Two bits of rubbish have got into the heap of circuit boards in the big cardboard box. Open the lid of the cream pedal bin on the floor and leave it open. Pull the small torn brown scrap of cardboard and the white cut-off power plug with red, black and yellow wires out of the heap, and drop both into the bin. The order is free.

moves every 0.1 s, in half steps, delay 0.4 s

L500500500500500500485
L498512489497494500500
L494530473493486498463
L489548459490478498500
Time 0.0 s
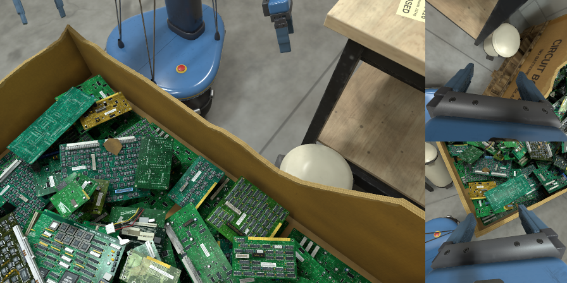C563 R374680441519571432418473449094e389651555 L547685420526589463478469408094e467651485

L485560448487472498460
L482568443487472498464
L482572440489474497460
L483572437489474497500
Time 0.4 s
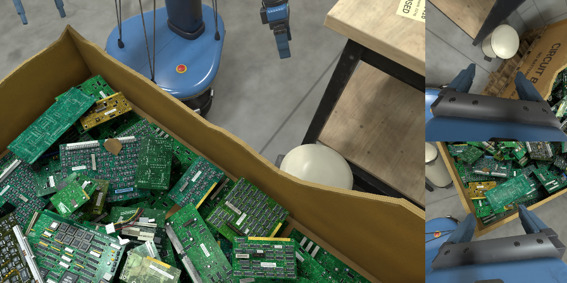C563 R374680441519571432418473449094e389651555 L546690416529588462484466407080e466651486

L481570438490476498479
L482566443492480500500
L484562447493482498493
L486554453492486497500
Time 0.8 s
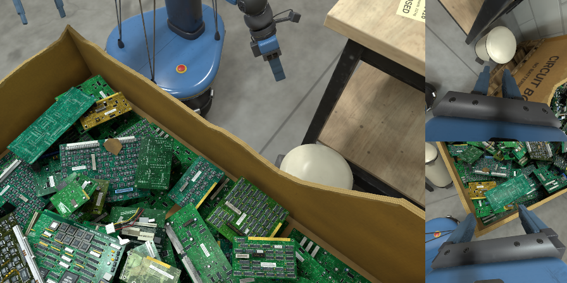C563 R374680441519571432418473449094e389651555 L542705403539584462503458409022e467651486

L489546459489488494500
L491540464489490491500
L491534467489492491500
L491532470489492491500
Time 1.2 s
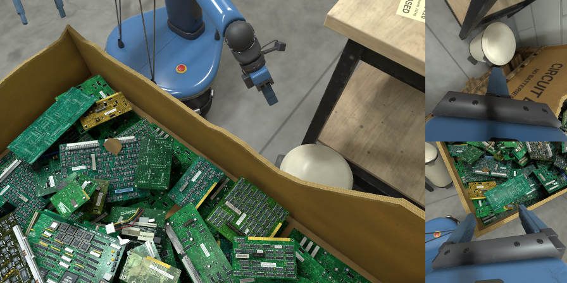C563 R374680441519571432418473449094e390651555 L538720390546581464516452414000e473651480

L493532471489492491500
L494528473490492493500
L495526474490494493500
L495524477492494494500
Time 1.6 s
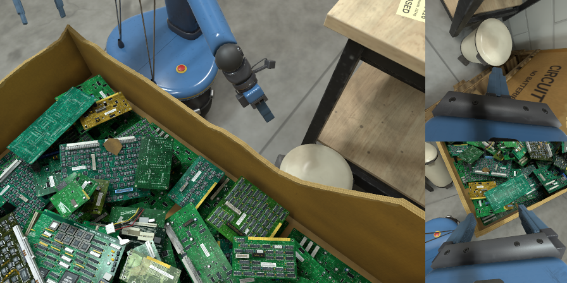C563 R374680441519571432418473449094e389651555 L537729382554575461519444419000e476651472

L495518483493494495500
L496510490494498497500
hold
hold
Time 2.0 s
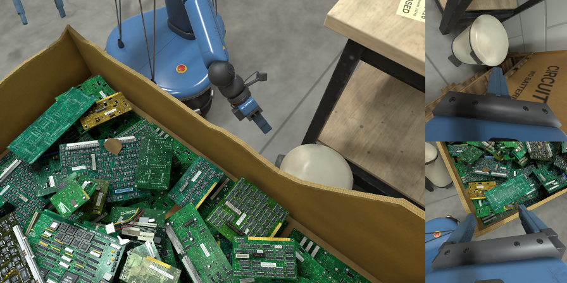C563 R374680441519571432418473449094e389651555 L535736376561568459519437425000e478649463

hold
L500500500
R500498500
L500504500
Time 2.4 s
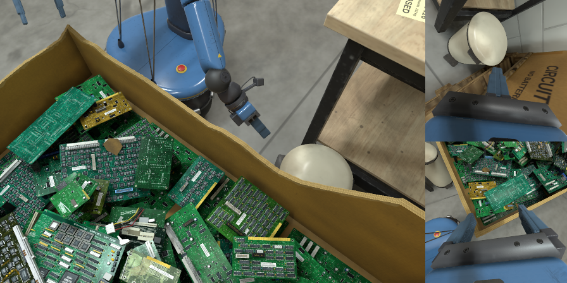C563 R374680441519571432418473449094e389651555 L535737374562565457519434427000e479648458

Re499510499 L500508500e500508500
Re500516497 L500512500e499516501
Re499520496 L500516500e499520501
R500498500e499522496 L500518500e500520500
Re497524494 L500522500e500524500
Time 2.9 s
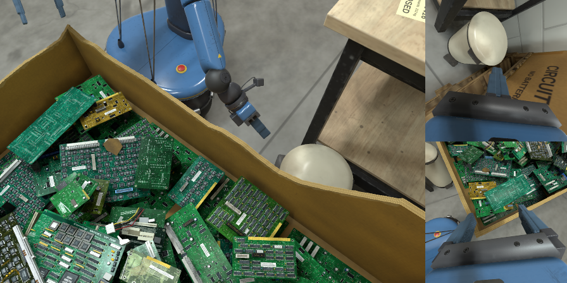C563 R374680441519571432418473449094e389651555 L535738374562566458519435427000e479648457

Re497528494 L500526500e500528500
Re497532491 L500530500e500532500
Re496536490 L500532500e500534500
Re495538488 L500536500e500536500
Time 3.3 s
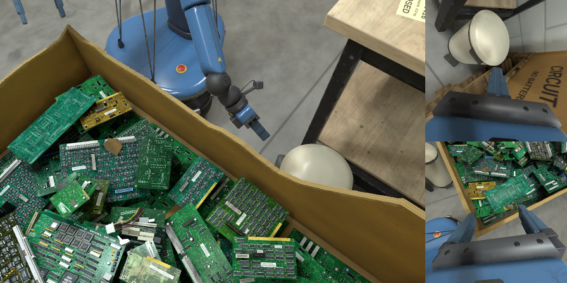C563 R374680441519571432418473449094e389655554 L535742374562566458519435427000e479652458

Re495540486 L500538500e500538500
Re494540484 L500540500e500540500
R500498500e494540484 L500540500e500540497
Re494540481 L500542500e502538496
